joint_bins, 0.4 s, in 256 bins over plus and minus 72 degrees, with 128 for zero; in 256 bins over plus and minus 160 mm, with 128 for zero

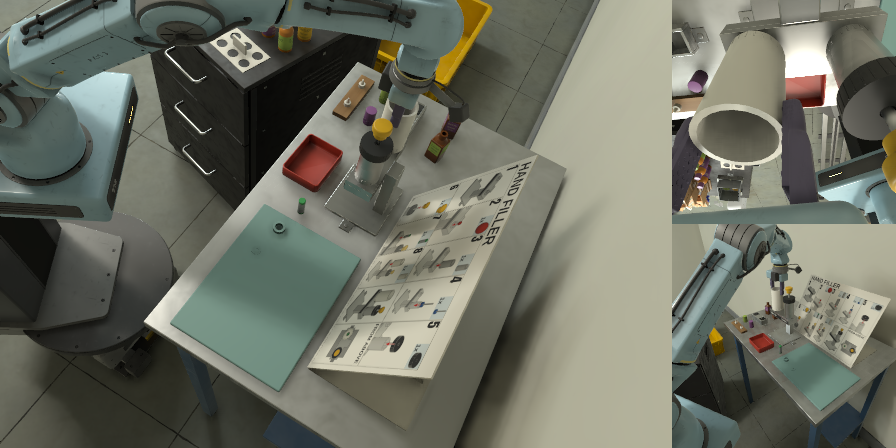R joints 18 46 32 63 -51 92 -171, 686 -31 1037, 0 0 -100, -42 -91 0, 54. Torso joints 502. Base. Camera 480 -621 1689, 13 50 -86, 99 -2 14

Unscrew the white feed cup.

126 124 122 134 136 123 166 232 128 128 128 128
